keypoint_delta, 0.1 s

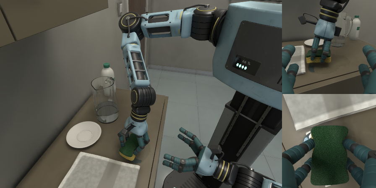R -29 536 378, -18 96 -20, -85 -6 52, 43, tips 19 -29 132, 19 30 132, -19 32 132, -19 -31 132. L 125 464 326, -84 -1 55, 55 -1 84, 110, tips 19 63 131, 19 -63 131, -19 -63 131, -19 63 131. Camera 582, 1 60 80, 100 -1 0

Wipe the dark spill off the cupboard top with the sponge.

R509506500498499505515499471t500504500i500495500m500494499r500506499 Lt500500500i500500500m500500500r500501499
